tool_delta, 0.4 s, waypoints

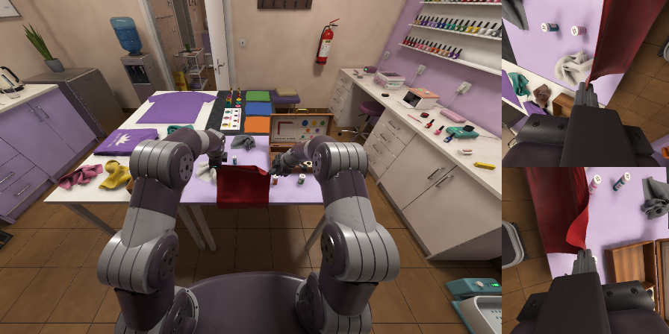R 105 596 557, -37 86 35, 0 -38 93, 2. L -157 547 552, -14 92 37, 0 37 -93, 2. Base. Camera 1541, 0 71 71, 100 0 0

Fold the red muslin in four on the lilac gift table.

R496509509500500500501 L501490508501500500498 B499500500
